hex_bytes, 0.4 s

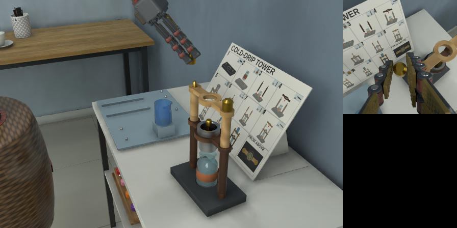R 43 310 901, 63 77 -9, -16 2 -99, 22. Base. Camera 664, -1 48 88, 100 2 0

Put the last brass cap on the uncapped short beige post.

82BA3F8D77538068AEE89800800800
